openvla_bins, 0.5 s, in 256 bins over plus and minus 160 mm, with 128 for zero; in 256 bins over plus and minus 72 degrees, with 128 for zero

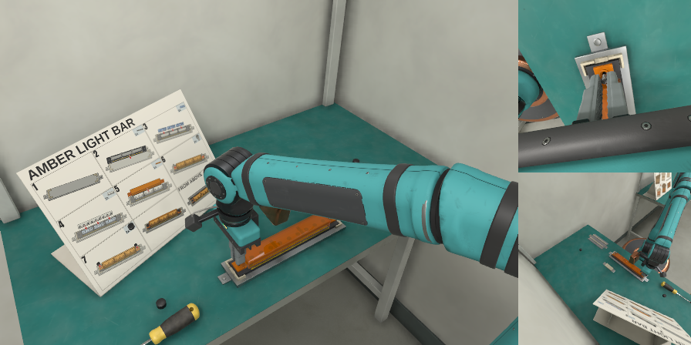R -45 179 861, 1 78 63, -55 -52 66, 8. Camera 732, -1 -78 -63

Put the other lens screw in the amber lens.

129 135 134 128 128 128 0
